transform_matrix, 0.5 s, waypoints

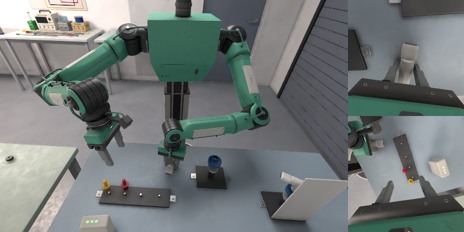R 590 -260 244, 4 14 -99, 96 -27 1, 66. L 484 -71 24, 0 1 -100, -35 -94 -1, 40. Camera 958 -109 676, -78 7 -62, 7 100 2
right matrix: 0.270 0.962 0.044 0.590 0.952 -0.274 0.136 -0.260 0.142 0.005 -0.990 0.244; gripper: 0.066
left matrix: 0.938 -0.346 -0.001 0.484 -0.346 -0.938 0.007 -0.071 -0.003 -0.006 -1.000 0.024; gripper: 0.040

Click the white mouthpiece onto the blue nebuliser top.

right matrix: 0.270 0.962 0.044 0.590 0.952 -0.274 0.136 -0.260 0.143 0.005 -0.990 0.244
left matrix: 0.935 -0.354 -0.002 0.485 -0.354 -0.935 0.008 -0.068 -0.005 -0.007 -1.000 0.043; gripper: 0.022
